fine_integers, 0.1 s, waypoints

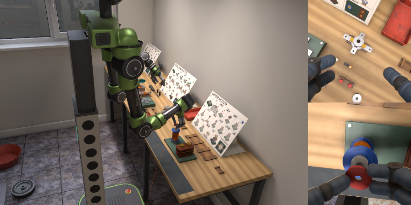R 453 -18 145, -3 5 -100, 20 -98 -6, 20, tips 0 -20 130, 12 17 131, -12 18 131. L 475 366 285, 41 12 -91, 41 -91 6, 64, tips 0 41 145, 12 -40 147, -12 -40 146. Base. Camera -198 -1322 1074, 31 83 -47, 94 -34 3
45272,-1750,14476,-30698,-3075,418,2004,0,-1960,12964,1151,1718,13052,-1152,1790,13053,47538,36609,28547,-29610,-6562,-6724,6357,0,4068,14525,1152,-3980,14670,-1151,-4017,14628,0,0,0

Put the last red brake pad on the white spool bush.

45268,-1739,14473,-30656,-3016,368,508,0,-1467,12672,1151,1526,12964,-1151,1563,12972,47529,36650,28521,-29627,-6515,-6706,6419,0,4052,14525,1151,-4151,14663,-1151,-4079,14714,-14,-13,2
